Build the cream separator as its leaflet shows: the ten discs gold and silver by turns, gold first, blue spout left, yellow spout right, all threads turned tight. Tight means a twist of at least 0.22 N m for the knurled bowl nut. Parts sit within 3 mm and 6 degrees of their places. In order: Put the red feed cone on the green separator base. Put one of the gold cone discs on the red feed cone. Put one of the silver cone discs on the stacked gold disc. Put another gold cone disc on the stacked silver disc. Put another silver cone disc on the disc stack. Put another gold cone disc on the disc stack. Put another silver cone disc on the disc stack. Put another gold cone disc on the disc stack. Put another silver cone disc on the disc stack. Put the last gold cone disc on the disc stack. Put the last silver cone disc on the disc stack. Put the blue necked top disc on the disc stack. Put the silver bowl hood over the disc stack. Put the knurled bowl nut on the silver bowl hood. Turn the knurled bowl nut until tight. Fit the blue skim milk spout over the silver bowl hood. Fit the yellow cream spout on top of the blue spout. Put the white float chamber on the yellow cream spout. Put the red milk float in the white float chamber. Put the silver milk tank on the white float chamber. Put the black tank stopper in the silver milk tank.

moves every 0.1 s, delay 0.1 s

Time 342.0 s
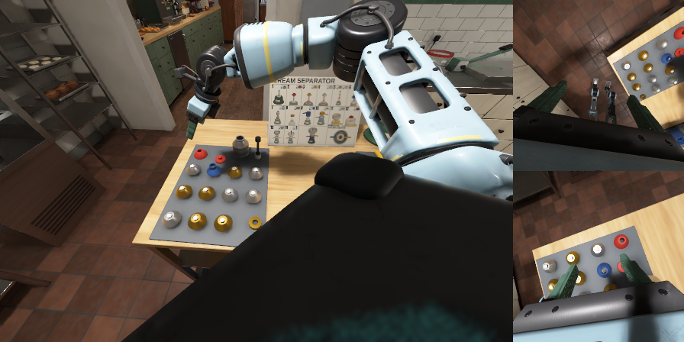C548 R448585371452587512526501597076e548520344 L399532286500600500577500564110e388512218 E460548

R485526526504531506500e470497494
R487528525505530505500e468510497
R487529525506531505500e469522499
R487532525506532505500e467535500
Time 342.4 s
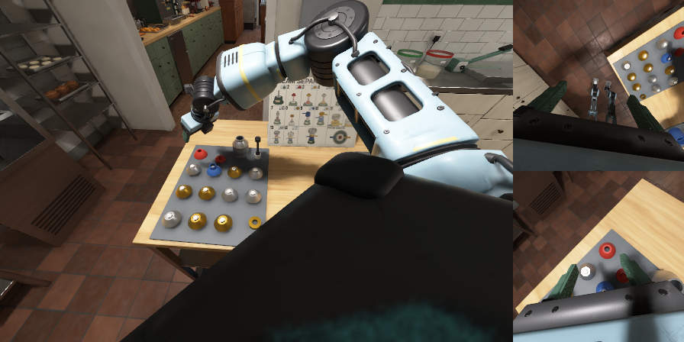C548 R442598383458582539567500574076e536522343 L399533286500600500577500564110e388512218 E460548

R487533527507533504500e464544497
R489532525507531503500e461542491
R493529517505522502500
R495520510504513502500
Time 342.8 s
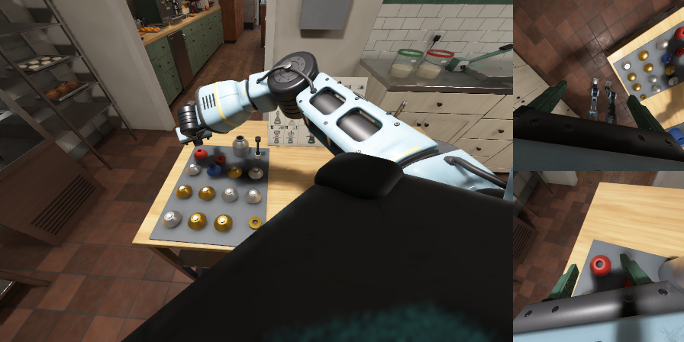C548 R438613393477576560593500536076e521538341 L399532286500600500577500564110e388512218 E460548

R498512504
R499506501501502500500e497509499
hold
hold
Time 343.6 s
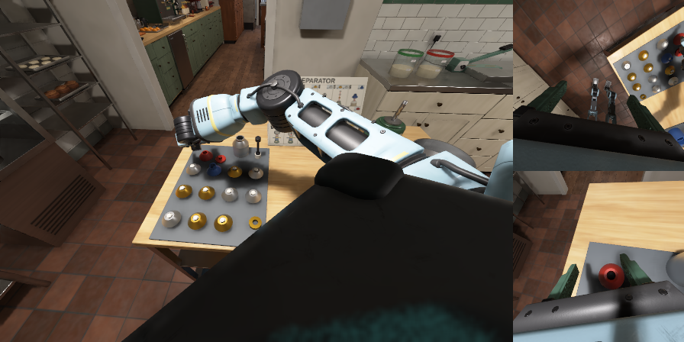C548 R437617395481574564596500528076e515545339 L399532286500600500577500564110e388512218 E460548

R504520499
R504525499
R502523500
R501520500
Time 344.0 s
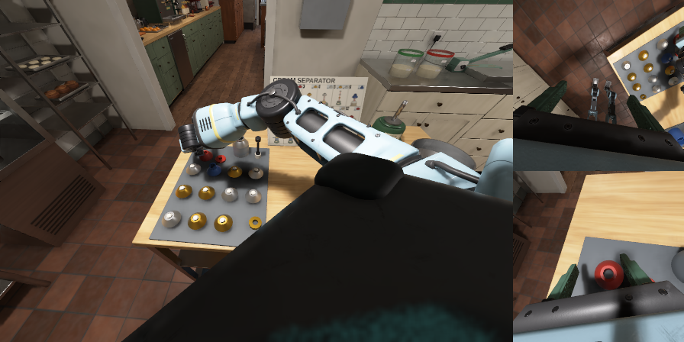C548 R438625395481574564596500528076e515549338 L399532286500600500577500564110e388512218 E460548

R500516499
R500510499
R500507500500500500478
hold
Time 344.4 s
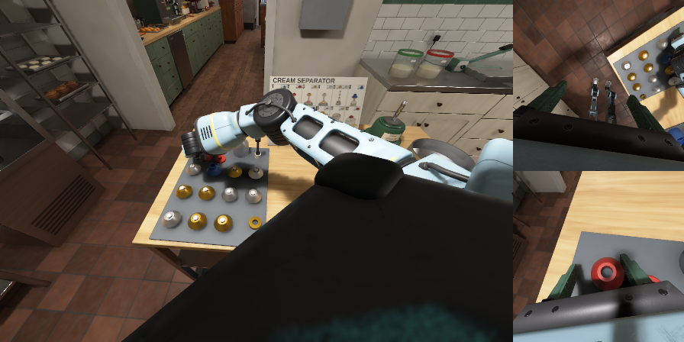C548 R438630395481574565596500528077e513554338 L399532286500600500577500564110e388512218 E460548

hold
hold
hold
hold
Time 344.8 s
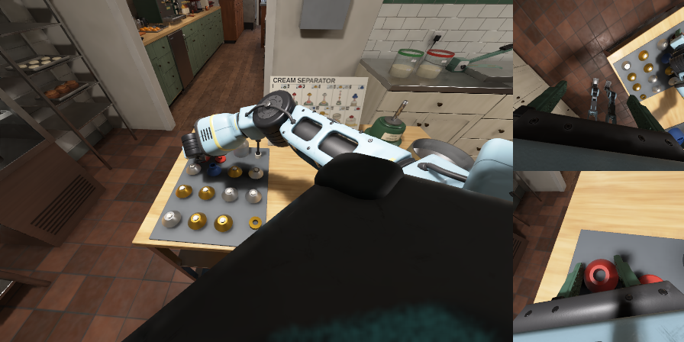C548 R438632395481574564596500528055e513555337 L399532286500600500577500564110e389512218 E460548

hold
hold
hold
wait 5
R500500500500500500521
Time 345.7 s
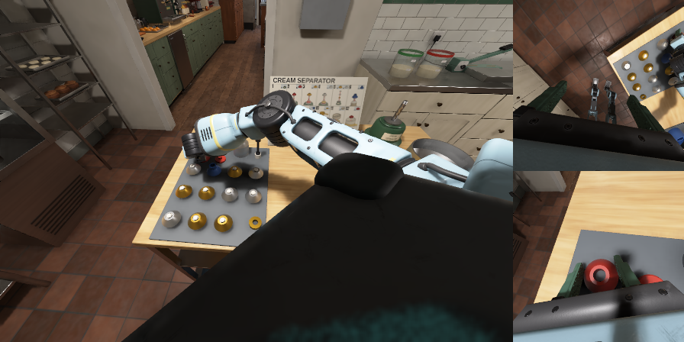C548 R438631395481574564596500528055e513554337 L399532286500600500577500564110e388512218 E460548

hold
hold
hold
R500495500
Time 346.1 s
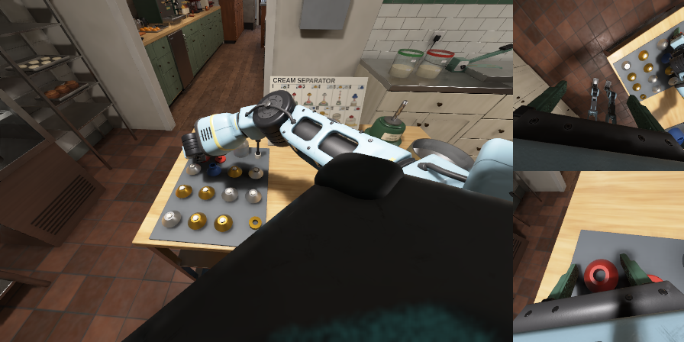C548 R438631395481574564596500528076e513554337 L399532286500600500577500564110e388512218 E460548

R500485500
R500479500
R500481500
R500487500
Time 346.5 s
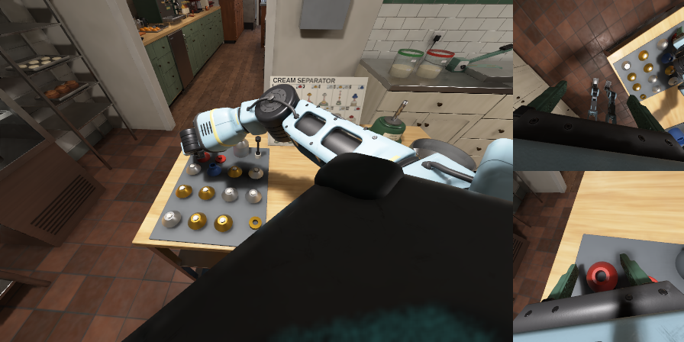C548 R438625395481574564596500528076e515550339 L399532286500600500577500564110e388512218 E460548

R500492500
R500496500
hold
hold
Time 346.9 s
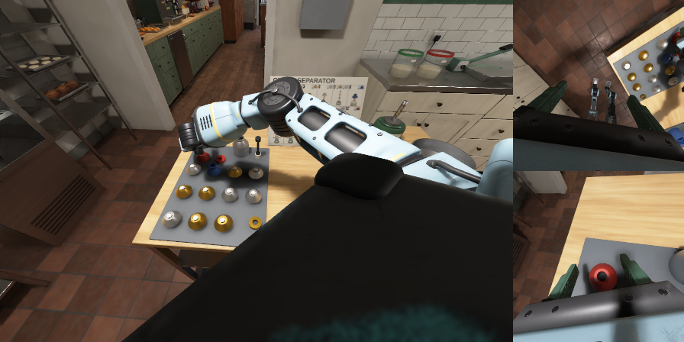C548 R438622395481574564596500528076e516548339 L399532286500600500577500564110e388512218 E460548

hold
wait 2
R501509493
R502517488
R502521490
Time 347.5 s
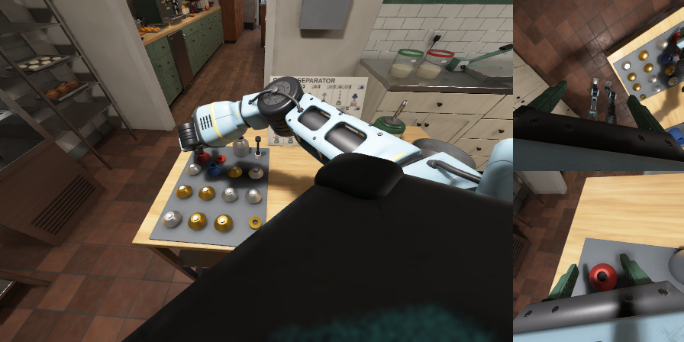C548 R439623394481574564596500528076e516549339 L399532286500600500577500564110e388512218 E460548

R501519497e500515498
R501514500e501513499
R501507500500500500478
R500503500
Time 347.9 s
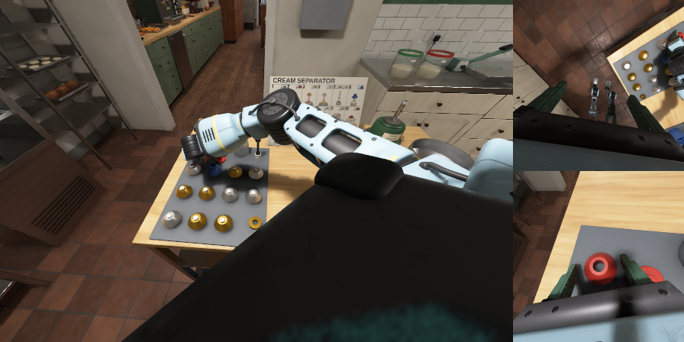C548 R439631391481574564596500528076e516554339 L399532286500600500577500564110e388512218 E460548

hold
hold
hold
R500500500500499500494
hold
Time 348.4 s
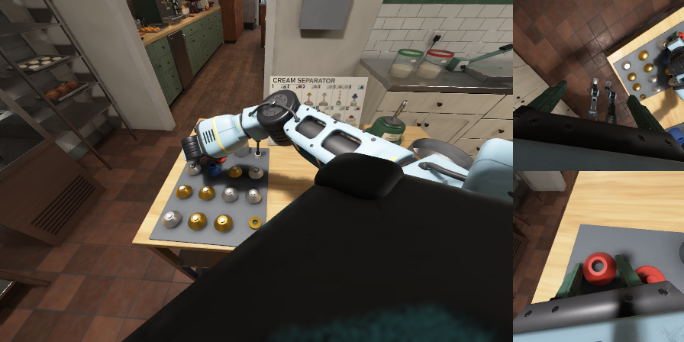C548 R439632391481574564596500528059e516555338 L399532286500600500577500564110e388512218 E460548

hold
R500487500
R501474500
R508466500
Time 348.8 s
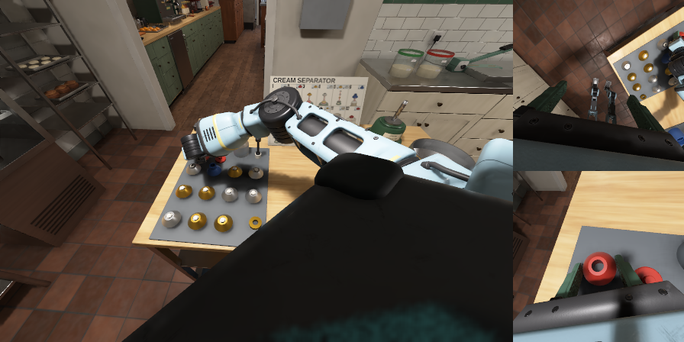C548 R440626391480574564596500529059e518551340 L399532286500600500577500564110e389512218 E460548

R518467500
R530466502
R540466502e542470512
R545467502
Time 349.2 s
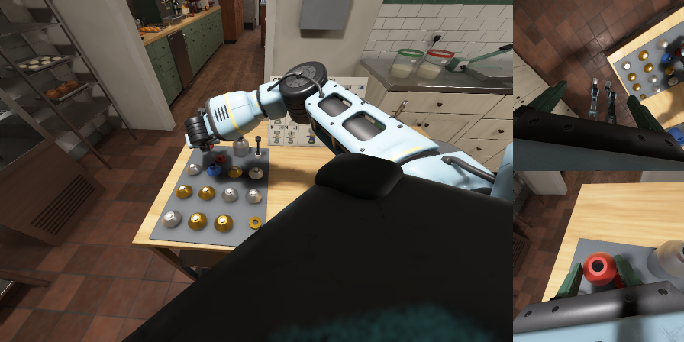C548 R449613392480574564596500529059e527543344 L399532286500600500577500564110e389512218 E460548

R547468502499501500500
R547471502
R547469503
R547470503e549485497
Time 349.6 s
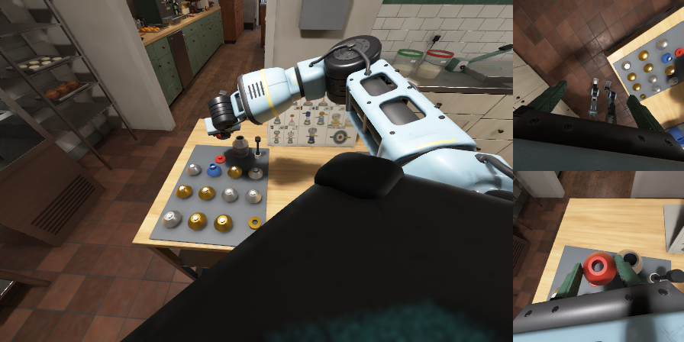C548 R469600393480574564596500529059e549533347 L399533286500600500577500564110e388512218 E460548

R547470502e550485493
R546470502e550493491
R544470503e550504490
R538477502e542507490
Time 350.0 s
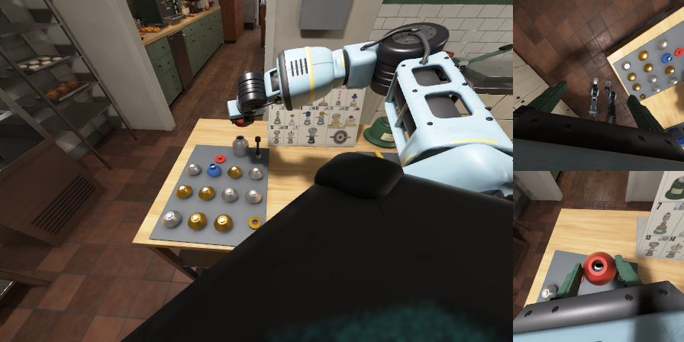C548 R491585394480574564596500529059e576528343 L399532286500600500577500564110e388512218 E460548

R529482502
R516487502
R508496501
R503498500
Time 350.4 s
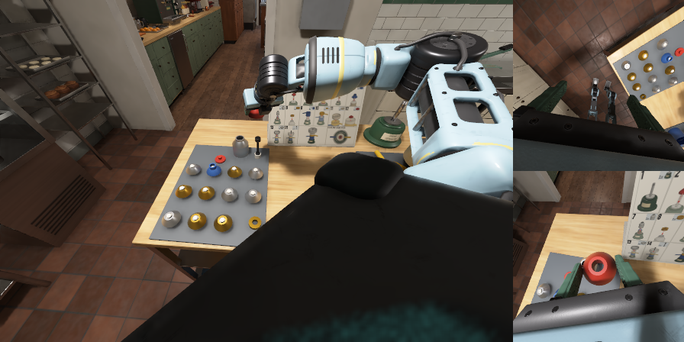C548 R499579394481574564596500529059e584529341 L399532286500600500577500564110e388512218 E460548

hold
hold
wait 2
B498498500
B494494500
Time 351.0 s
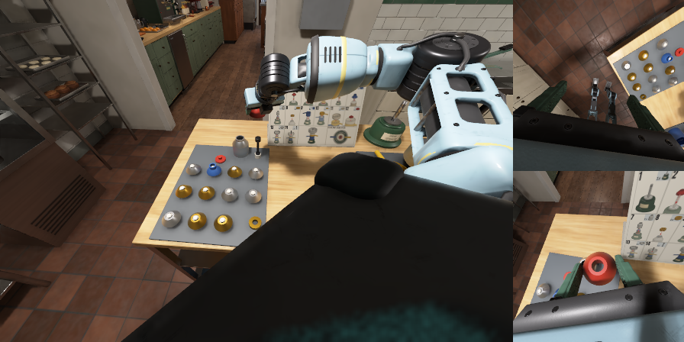C548 R500579394481574564596500529059e585530340 L399532286500600500577500564110e388512218 E460548

R501500500 B489488501
B483482501
B477476502
B473471502
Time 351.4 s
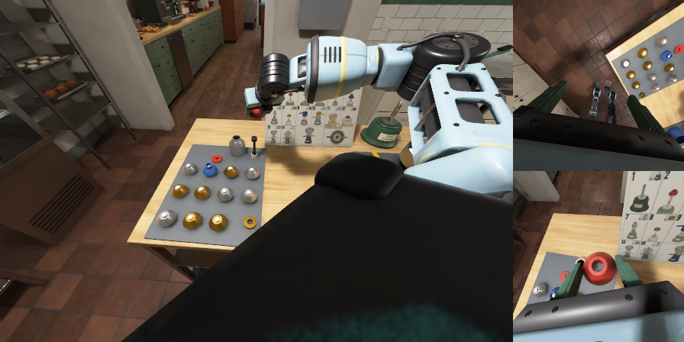C548 R500579394481574564596500529059e586529340 L399533286500600500577500564110e389512218 E460548

B470468502
B468466502
B467465502
R500500500 B467466502
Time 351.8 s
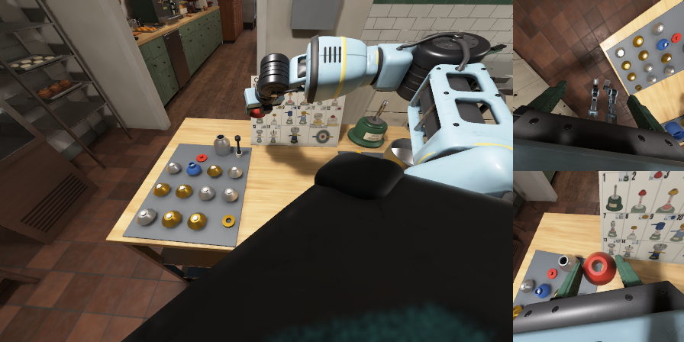C548 R500579394481574564596500529059e588530340 L399532286500600500577500564110e391512218 E460548

B469468502
B472471502
B476474502
B481479501
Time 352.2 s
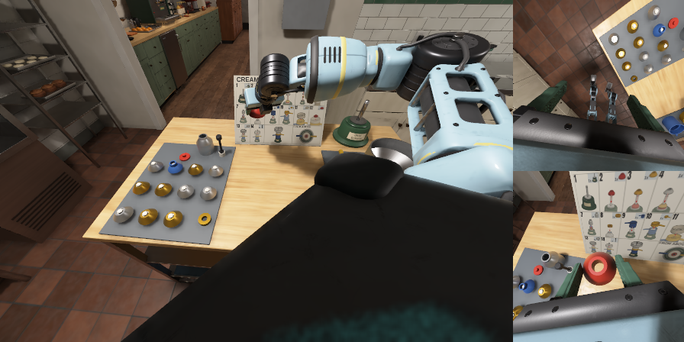C548 R500579394481574564596500529059e585530340 L399532286500600500577500564110e388512218 E460548

B486485501
B492492501
hold
hold
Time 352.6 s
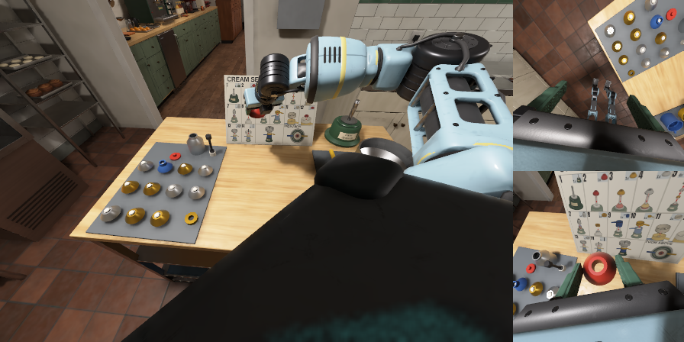C548 R500579394480574564596500529059e584530340 L399532286500600500577500564110e388512218 E460548

hold
hold
hold
hold
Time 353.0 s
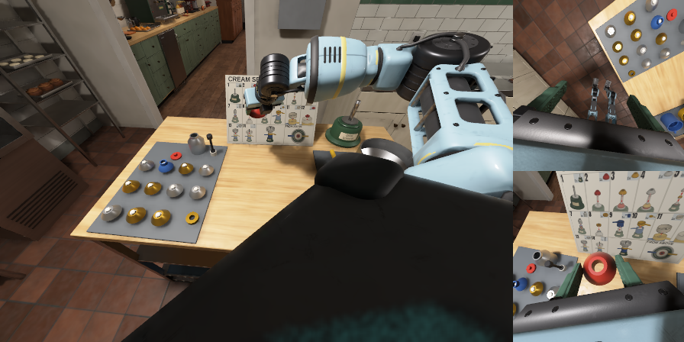C548 R500579394481574564596500529059e585530340 L399532286500600500577500564110e389512218 E460548

hold
hold
R514498505500504500500 L492505491e495498486
R529495510500509500500 L483511481e491494473
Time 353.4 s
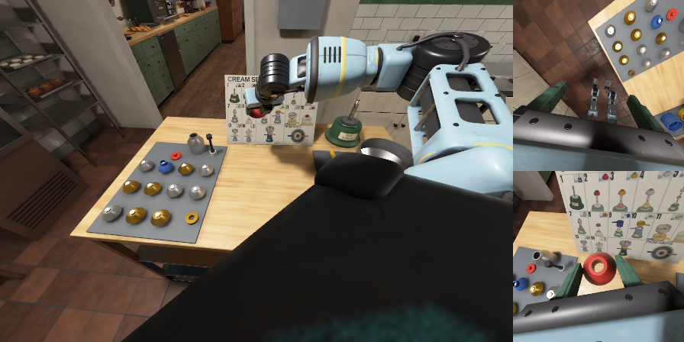C548 R500579394481574564596500529059e585530340 L399532286500600500577500564110e388512218 E460548

R541493514500513500500 L475515472e488495462
R547493516500516500500 L471519467e489495457
R550491518500517500500 L469519465e490498456
R551493517500517499500 L469521466e489508461
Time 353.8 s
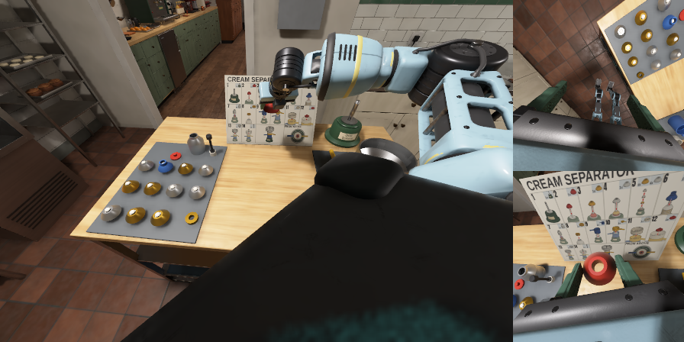C548 R516577400492574566599501511059e593532337 L389539276500600500577500564110e384510203 E460548

R551491517500517499500 L470519466
R551491517500517500500 L469519466
R551493517500517500500 L469521466
R550491517501517499500 L470520466
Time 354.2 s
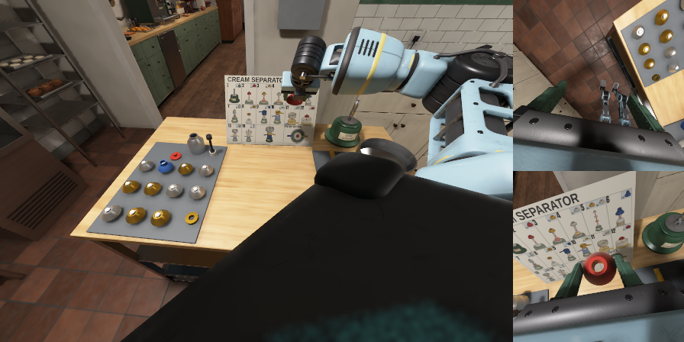C548 R538573407509575566599500486059e600535333 L375548261500600500577500564110e379516187 E460548

R551491517501517499500 L471519467
R551492516500517500500 L472518469e499512473
R551492516500517500500 L477514476
R550492517500516499500 L484509483
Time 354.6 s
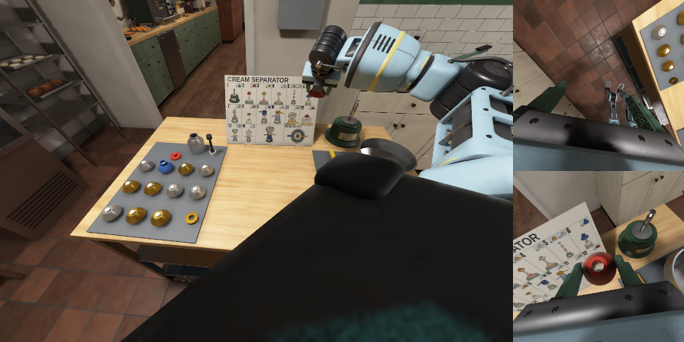C548 R563569416527575561591500459059e605538330 L361557245500600500577500564110e377524172 E460548

R551495516500516499500 L491506490
R549498515501516500500 L496503495
R544506513501515500500e498498502 L498501498
R536513511500512499500e497498503
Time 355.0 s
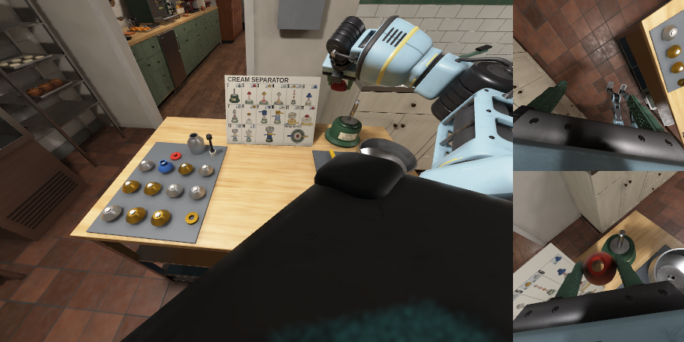C548 R582567422539575553580500440059e605539330 L358559241500600500577500564110e377525170 E460548

R523518507500507499500e499501502
R511521504500504499500e500504501
R504513502e500502500
R501507500
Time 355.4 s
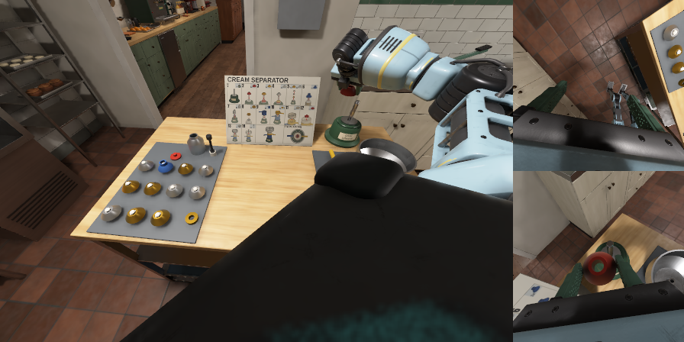C548 R593575425547574548572500430059e604539331 L357559241500600500577500564110e377525170 E460548

hold
hold
hold
hold
hold
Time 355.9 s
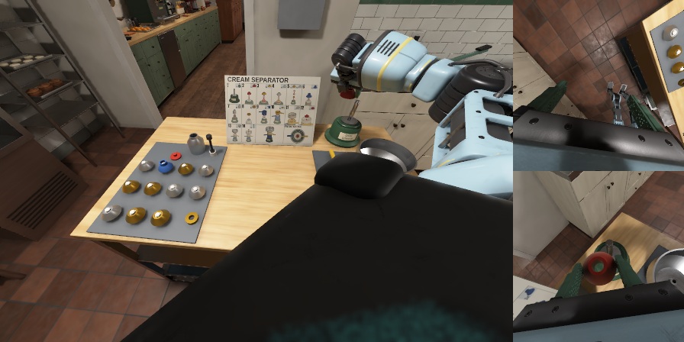C548 R593577425547574548572500430059e604539331 L357559241500600500577500564110e377525170 E460548

R511502504
R523504509
R532506512
R533507512
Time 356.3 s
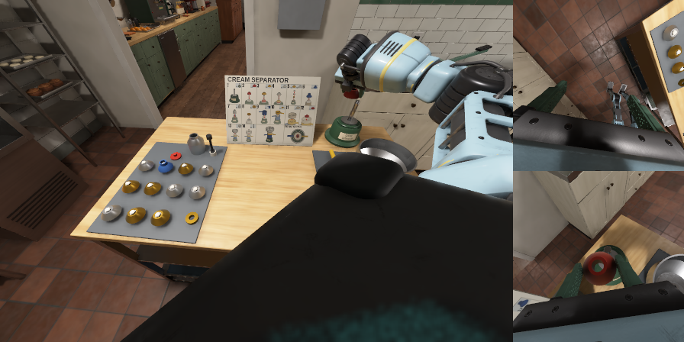C548 R600578428547574548572500430059e605540331 L358559241500600500577500564110e377525170 E460548

R526510509
R517511505
R508509503
R503506501
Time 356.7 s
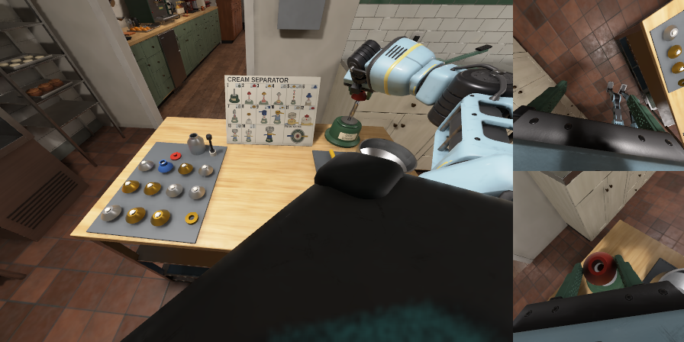C548 R610582431547574548572500430059e605541331 L358559241500600500577500564110e377525170 E460548

R500503500
hold
hold
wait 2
R500507500
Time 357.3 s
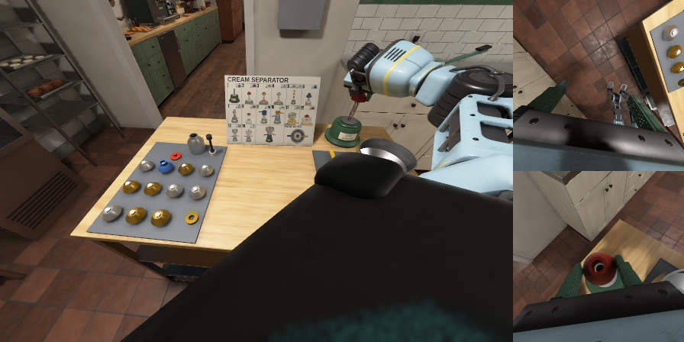C548 R610583432547574548572500430059e605541331 L357559241500600500577500564110e377525170 E460548

R500514500
R500519500
R500521500
R500524499
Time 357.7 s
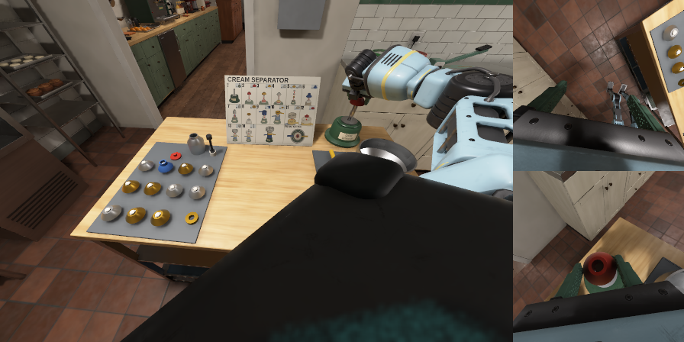C548 R610590432547574548571500430059e604542331 L357559241500600500577500564110e377525170 E460548

R500527499
R500528500
R500526500
R500521500
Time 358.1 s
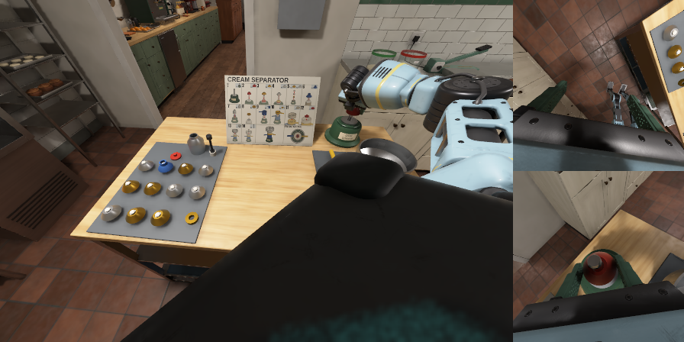C548 R610600431547574548571500430059e603544332 L357559241500600500577500564110e377525170 E460548

R500516500
R500510500
R500506500
hold
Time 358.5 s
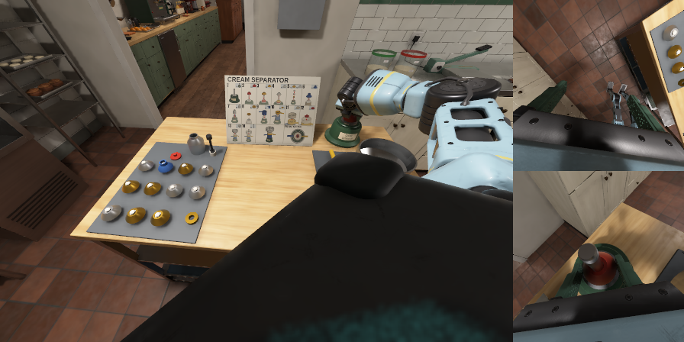C548 R610607432547574548571500430059e602545333 L358559241500600500577500564110e377525170 E460548

hold
hold
R500500500500500500513
hold
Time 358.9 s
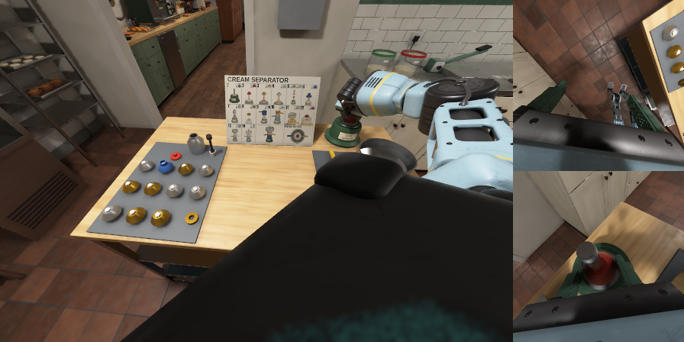C548 R610608432547574548571500430060e602546333 L357559241500600500577500564110e377525170 E460548

hold
hold
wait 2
R500485500
R500469500
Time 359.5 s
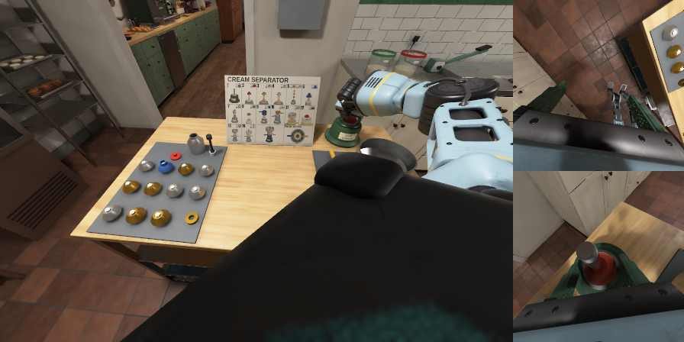C548 R610606431547574548571500430072e602545333 L358559241500600500577500564110e377525170 E460548

R499456499
R498450499
R496447500500499500500
R494448499
